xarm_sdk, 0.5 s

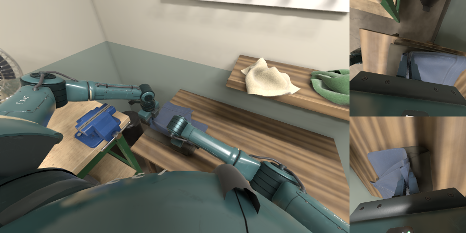R 442 101 842, 38 -6 -92, -91 14 -38, 9. L 479 301 843, 5 5 -100, 99 -15 4, 7. Base. Head 20 49. Camera 103 27 1398, 62 23 -75, 34 -94 0
right.set_servo_cartesian([441.7, 100.5, 842.1, -157.6, 0.1, -98.6])
right.set_gripper_position(69)
left.set_servo_cartesian([479.3, 300.8, 843.5, 177.6, -3.1, 81.7])
left.set_gripper_position(56)
base.move(0.0, 0.0, 0.0)
head.move(20.1, 48.8)

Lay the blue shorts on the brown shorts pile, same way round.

right.set_servo_cartesian([416.7, 104.0, 820.3, -162.1, 0.3, -98.6])
right.set_gripper_position(37)
left.set_servo_cartesian([454.1, 303.6, 821.1, 182.0, -7.3, 81.6])
left.set_gripper_position(33)
head.move(20.0, 48.8)
